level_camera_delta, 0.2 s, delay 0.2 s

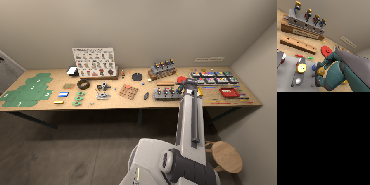R 398 702 536, -1 100 -2, 40 2 92, 28, tips 15 26 121, 24 69 123, 6 69 122, -9 31 77, -18 32 68. Base. Camera 1679, 0 82 58, 100 0 0

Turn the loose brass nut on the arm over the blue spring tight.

R501499500502403501500t500500500i500500500m500500500r500501502l500501502 B500500500
